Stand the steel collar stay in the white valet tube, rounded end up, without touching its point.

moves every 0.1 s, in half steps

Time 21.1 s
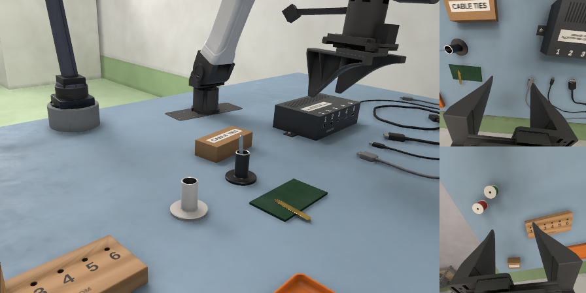C522 R432536316501600500578500563075 L547535410500600499577501564075

L500500500500500500497
L494500497500504500500
L487500493499510499492
L479500484497520497500
L469498474496528499492
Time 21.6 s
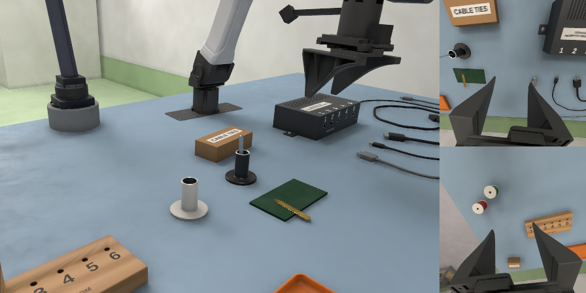C522 R432536316501600500578500563075 L544535408500600498582501557057

L462498470494536497500
L455500468494540497492
L452500466493542496500
L450500463494542497492
L450498460493544499500
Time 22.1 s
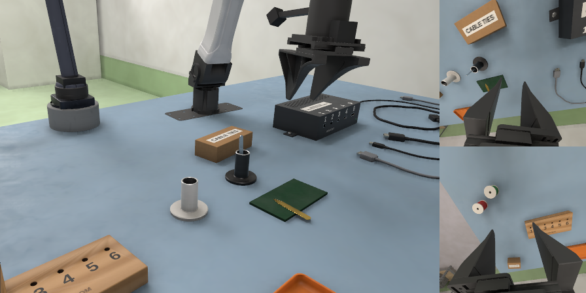C522 R432536316501600500578500563075 L534536401501600494595501531041

L450500460493544499492
L450502460492544497500
L448504461493542496497
L447506460494542497500
L444510457494544497500
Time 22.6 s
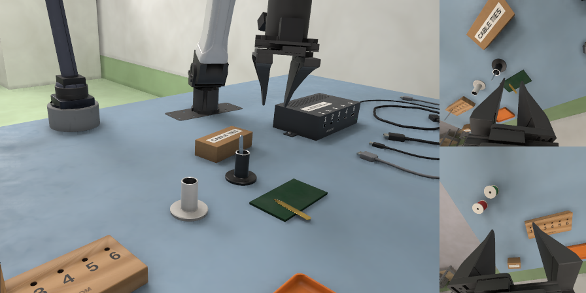C522 R432536316501600500578500563075 L521536391500599488600499493030

L445514456493542499500
L447516460493538499500
L454516467496530499500
L463514477499524499500
L475510483499516499500
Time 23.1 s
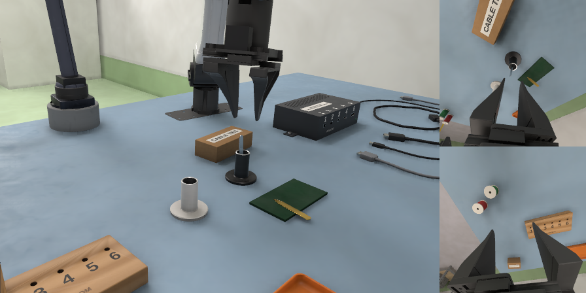C522 R432536316501600500578500563075 L510540383499599485595497468030

L485504487497512500500
L492502491
hold
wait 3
L499520496497498497496
L500538497496496496493
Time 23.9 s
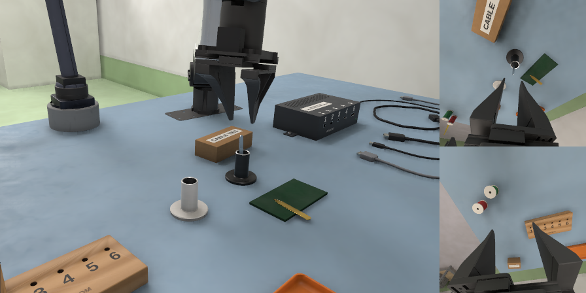C522 R432536316501600500578500563075 L509541382499599484594496465026

L501546499493494496500
L504544499494492497500
L504534499
L503522500
hold
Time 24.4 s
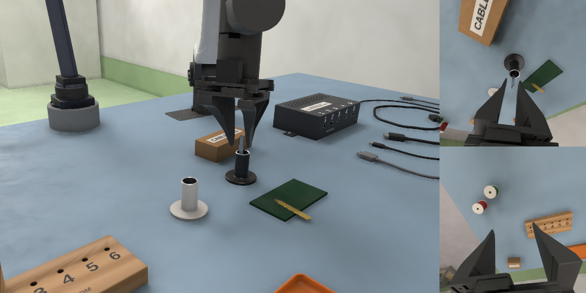C522 R432536316501600500578500563075 L509550382501598481595493469023

hold
hold
hold
hold
L501500499499498499477
hold
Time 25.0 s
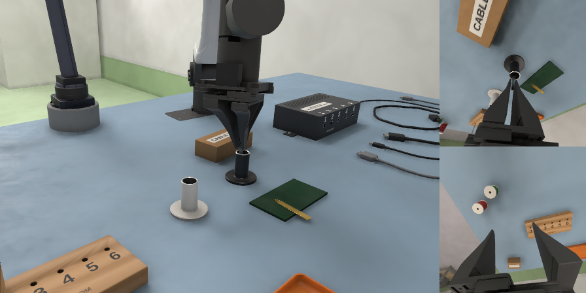C522 R432536316501600500578500563075 L509550382501598481595493470000

hold
hold
L503490500497500500500
L504474504494500503500
L504454504491500506500
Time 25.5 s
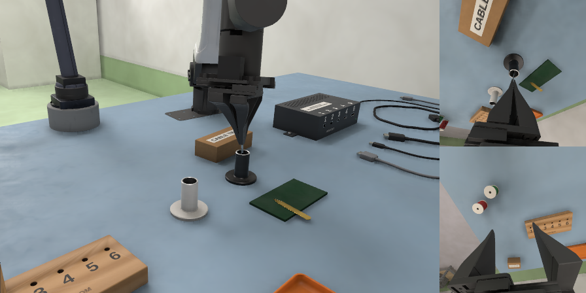C522 R432536316501600500578500563075 L510548382500598479595493470000

L504436504490502507500
L496430493489502508500
L478440474489502508500
L458458451491502506500
L441478429494500503500
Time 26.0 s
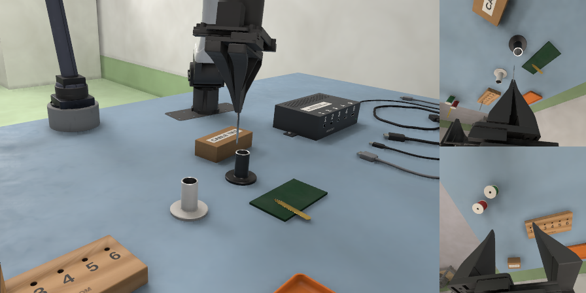C522 R432536316501600500578500563075 L505535376495596471595495469000

L436494420496500501500
L441502423496500501500
L451504436
L462504453497500500500
L474502467
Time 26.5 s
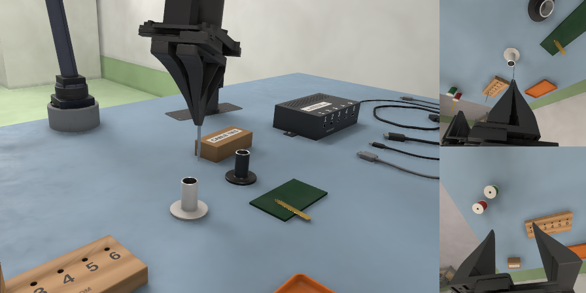C522 R432536316501600500578500563075 L494535361494594467595495469000

L483500480
L490500490
hold
L500502500
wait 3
L500512500506498500500
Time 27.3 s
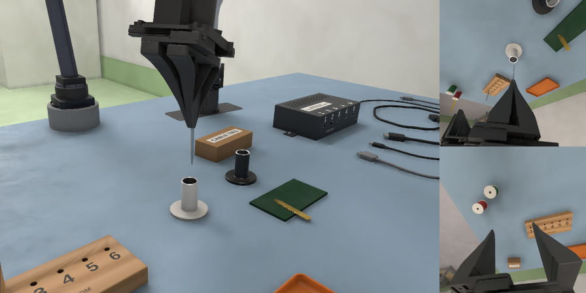C522 R432536316501600500578500563075 L491534358494594467595495469000

L500524500510500502500
L500536500510500502500
L499542499506500503500
L499548499
L500548500497500503500
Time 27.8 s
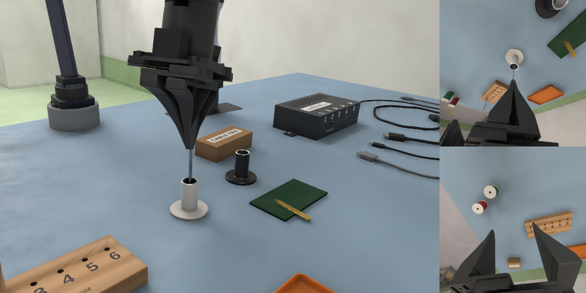C522 R432536316501600500578500563075 L491543358493596472595498469000

L500540500
L500532500494500503500
L499524499
L499514499
L499506499
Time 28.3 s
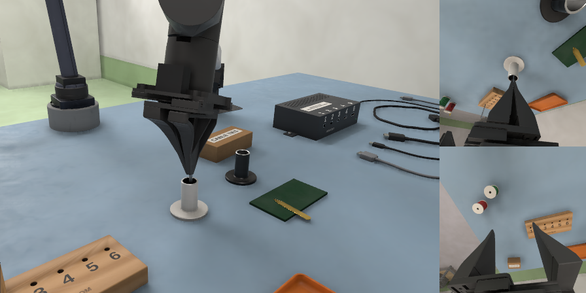C522 R432536316501600500578500563075 L491550358492595470595498469000

L499504499497502503500
hold
hold
L499502499500500500500
hold
L500502497
hold
L500500500
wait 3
L500500500500500500534
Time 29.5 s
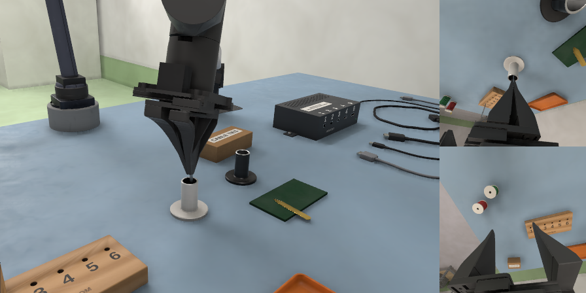C522 R432536316501600500578500563075 L491550358492595469595498469000

hold
hold
hold
L500500500500500500504
L499488499
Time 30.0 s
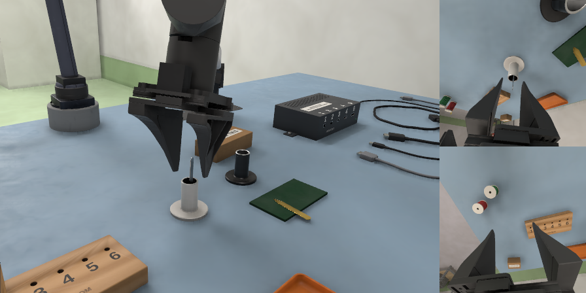C522 R432536316501600500578500563075 L491550358492595469595498469038

L499470499500500500509
L499444504
L500424514500500500509
L500430537
L499446559500500500504
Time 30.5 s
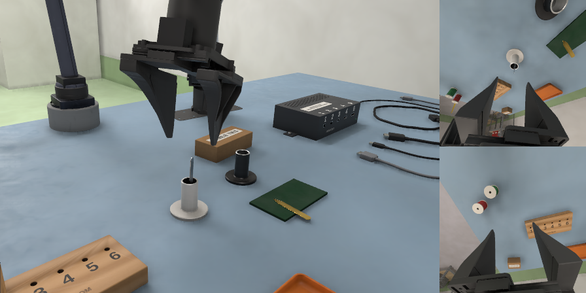C522 R432536316501600500578500563075 L491537360491595468595498468056

L501466564
L501476555
L501486535
hold
hold
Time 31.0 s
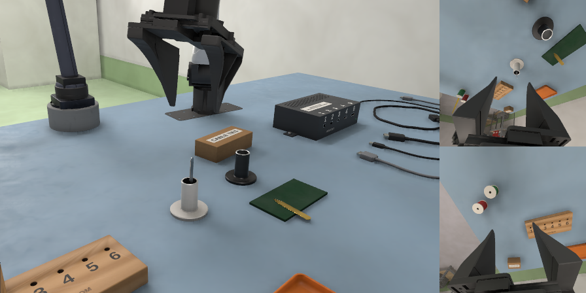C522 R432536316501600500578500563075 L491532371492595469595498468060

hold
hold
hold
hold
hold
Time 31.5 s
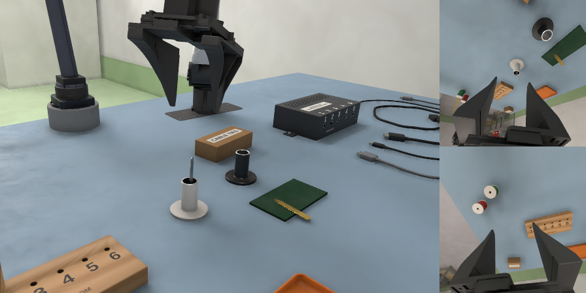C522 R432536316501600500578500563075 L491533371492595469595498468060

hold
hold
hold
hold
hold
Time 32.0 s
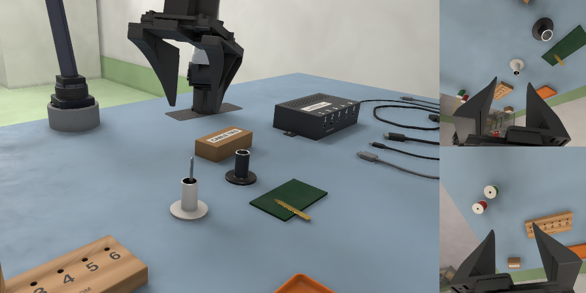C522 R432536316501600500578500563075 L491533371492595469595498468060

done
